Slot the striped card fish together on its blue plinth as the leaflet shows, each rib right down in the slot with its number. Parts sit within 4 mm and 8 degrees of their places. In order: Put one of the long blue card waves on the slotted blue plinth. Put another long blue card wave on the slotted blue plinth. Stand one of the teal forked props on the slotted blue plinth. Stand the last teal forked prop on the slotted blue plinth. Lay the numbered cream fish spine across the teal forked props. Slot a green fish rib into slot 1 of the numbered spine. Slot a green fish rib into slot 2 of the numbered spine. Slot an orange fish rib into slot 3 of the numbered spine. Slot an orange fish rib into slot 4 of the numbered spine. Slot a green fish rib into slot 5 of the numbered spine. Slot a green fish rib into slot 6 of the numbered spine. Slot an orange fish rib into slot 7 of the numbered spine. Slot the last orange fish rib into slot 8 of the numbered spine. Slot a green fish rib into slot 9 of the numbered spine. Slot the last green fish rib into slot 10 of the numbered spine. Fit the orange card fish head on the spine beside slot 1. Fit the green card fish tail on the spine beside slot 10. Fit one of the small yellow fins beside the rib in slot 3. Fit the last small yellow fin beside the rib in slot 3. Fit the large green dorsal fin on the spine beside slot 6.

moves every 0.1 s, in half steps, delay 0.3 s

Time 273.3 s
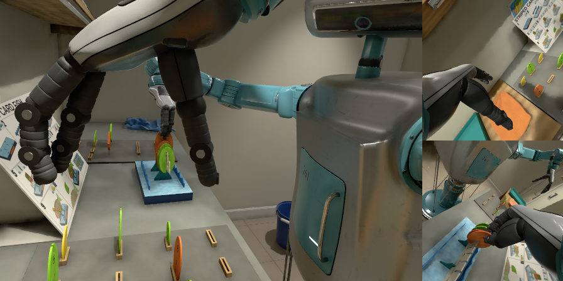C517 R469552446496600496538497408000t515538625i524553626m507552626e522525488 L486522296500600500600500503096t515512623i521394624m504394625e559490243

hold
hold
hold
hold
R496502498
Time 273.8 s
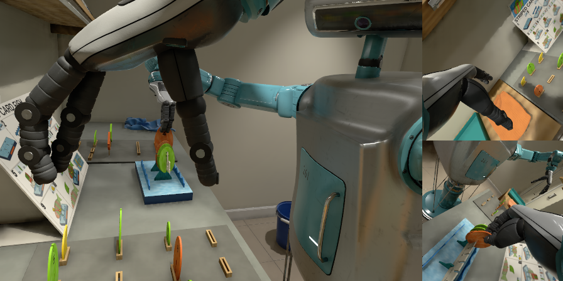C517 R470551446496600496538497408000t515538625i524553626m507552626e522525488 L486522296500600500600500503096t515512623i521394624m504394625e559490243

R495504497502500496500
R495506497502500493500
R495506497502500493500
R496506498
R498506501
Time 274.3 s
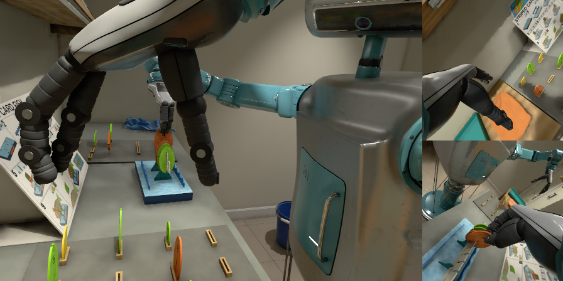C517 R469552445499600496538497408000t515538625i524553626m507552626e520525487 L486522296500600500600500503096t515512623i521394624m504394625e559490243

R498508504
R498508504
R500508500
R502508499
R503508500
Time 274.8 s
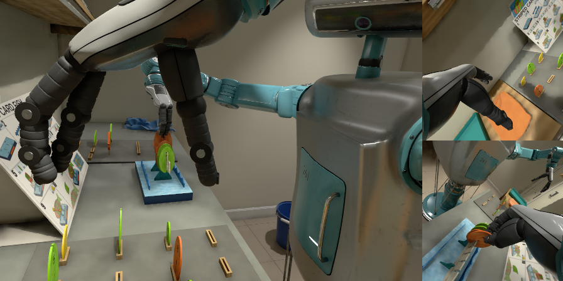C517 R468554446500600497538497408000t515538625i524553626m507552626e520525486 L486522296500600500600500503096t515512623i521394624m504394625e559490243

R503508500500500503500
R506506501498500507500
R507502502496500508500
R505500503497500505500
hold
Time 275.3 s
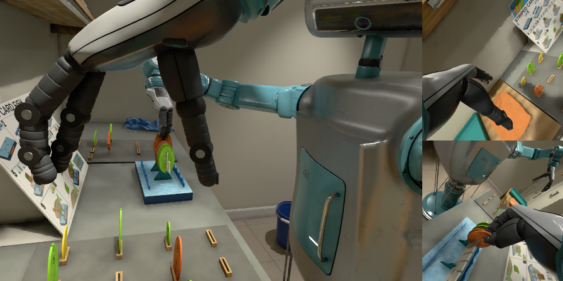C517 R469555445498600496538497408000t515538625i524553626m507552626e521526488 L486522296500600500600500503096t515512623i521394624m504394625e559490243

hold
hold
hold
R500510500t500503499i500499500m500499499
R500520500t501500500i500499500m500499500
R500518500t500499500i500501500m500501500
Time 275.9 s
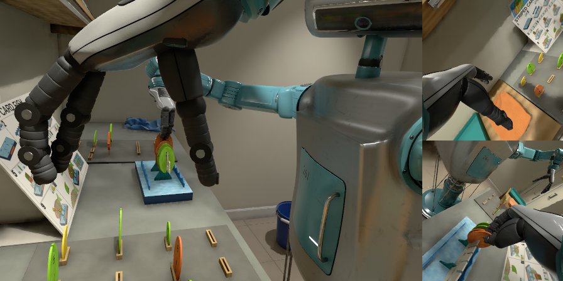C517 R469555446496600495538497408000t515538625i524553626m507552626e523527489 L486522296500600500600500503096t515512623i521394624m504394625e559490243

R500508503t500498500i500502500m500502500
R500498503t500498500i500503500m500503500
R500490503t500497500i500503500m500503500
R498484501t500496500i500506500m500507500
R498482501t500498499m500505499
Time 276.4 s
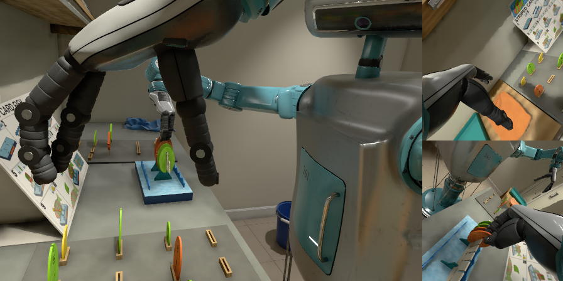C517 R469558446496600495538497408004t515535625i524555626m507554626e523528489 L486522296500600500600500503096t515512623i521394624m504394625e559490243

R500486500
R500492500
hold
hold
hold
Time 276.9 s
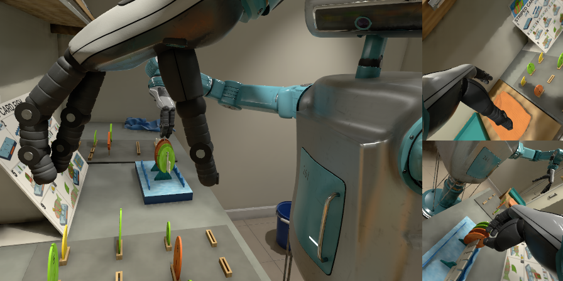C517 R469555446496600495538497408013t515533624i524561626m507560625e523527489 L486522296500600500600500503096t515512623i521394624m504394625e559490243

R499494496500502500500t500495500i500505499m500505500
R497488487500506500500
R494488467500514500500i500504500e496492498
R489492447499522498500e493494495
R485500430499530498500e492500493
R484506418497534500500
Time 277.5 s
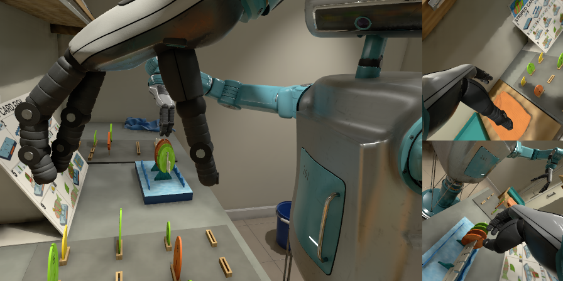C517 R468553443495600495533497406022t515528624i524565625m507565625e522526488 L486522296500600500600500503096t515512623i521394624m504394625e559490243

R483508414497538500500
R482508412497538500500
R482508410497538500500
R480508411498538501500
R480508411498538501500
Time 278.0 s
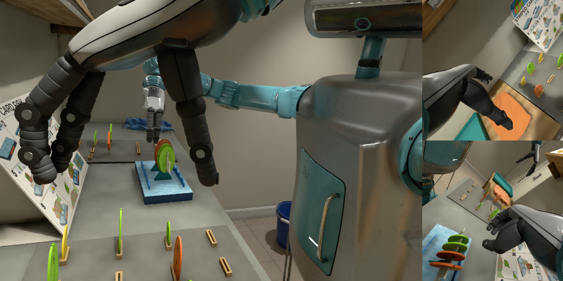C517 R464554423495600496503496400022t515528624i524566626m507565625e519527485 L486522296500600500600500503096t515512623i521394624m504394625e559490244

R482508412497538500500e472494468
R483510411497538500500e471490464
R482510412497538500500
R482508410497538500500
R480508411498540501500
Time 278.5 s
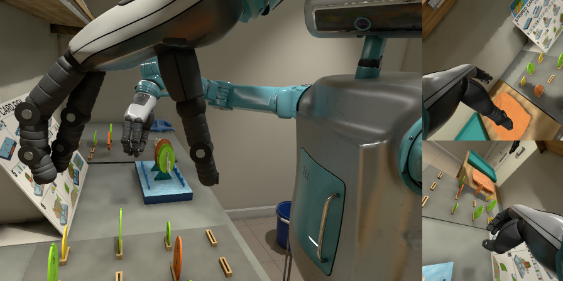C517 R459556400495600496470495405022t515528624i524566626m507565625e512526477 L486522296500600500600500503096t515512623i521394624m504394625e559490244

R480508411498540501500
R480508411498538501500
R480510411499538498500
R480510411499538498500
R480508411498540501500e476488412
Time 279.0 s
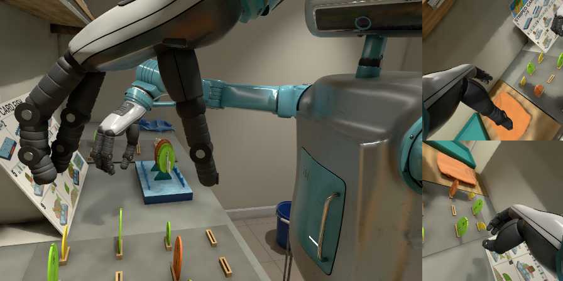C517 R454558376494600497439494421022t515528624i524566626m507565625e502525461 L486522296500600500600500503096t515512623i521394624m504394625e559490243

R482508412498540501500
R480508414498538501500
R479508412500538500500
R481512415500536500500
R485518423498534501500e510488397
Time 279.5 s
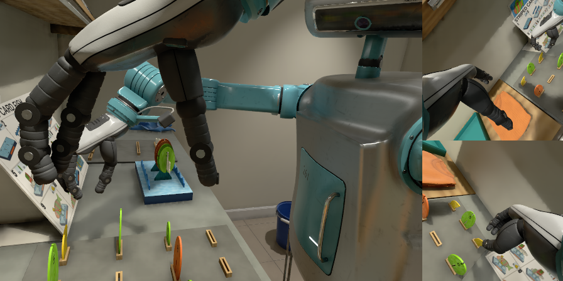C517 R449560353495600497416494446022t515528624i524566626m507565625e496523437 L486522296500600500600500503096t515512623i521394624m504394625e559490244

R486528444500526503500e512488419
R490534465500516503500e511498446
R492534483500508500500
R495528494
hold
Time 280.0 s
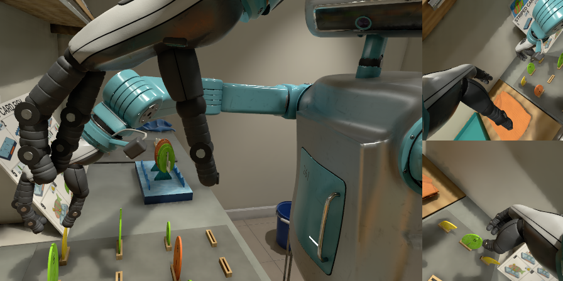C517 R445565337494600498405494468022t515528624i524566626m507565625e497521416 L486522296500600500600500503096t515512623i521394624m504394625e559490243

R500506500
hold
hold
hold
R501504502t500504500i500494500m500495500
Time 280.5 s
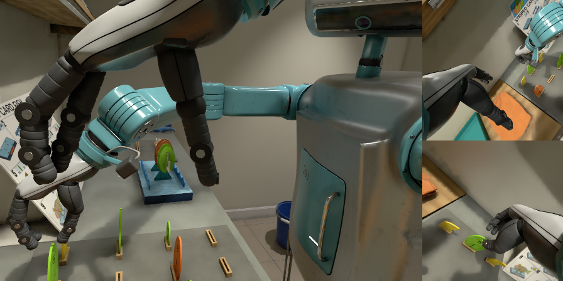C517 R444570335494600498405494470022t515528624i524566626m507565625e498523412 L486522296500600500600500503096t515512623i521394624m504394625e559490243

R504510502
R503518500t500504500i500494500m500495500
R500524500t500503500i500494500m500495500
R500520500t500503500i500494500m500495500
R500514500t500503500i500493499m500495500
Rt500504500i500494499m500495500
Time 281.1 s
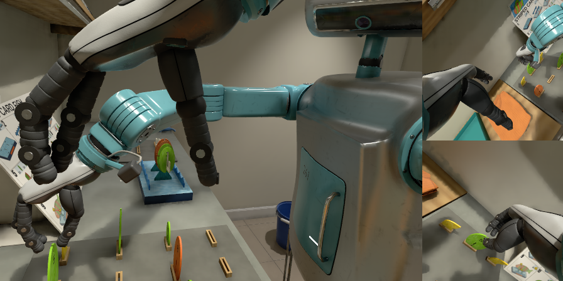C517 R445572336495600498405494470012t515532624i524559626m507560625e498525412 L486522296500600500600500503096t515512623i521394624m504394625e559490243

Rm500495500
Rt499504500
Rt500502499i499499499m499499499
Rt500503499
Rt500505499i499497500m500498499
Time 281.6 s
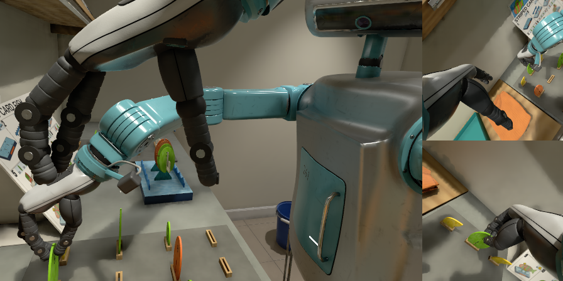C517 R445575336494600498405494470001t516536624i524551625m507552626e498526412 L486522296500600500600500503096t515512623i521394624m504394625e559490243

Rt500504499
Ri499496499
hold
hold
hold
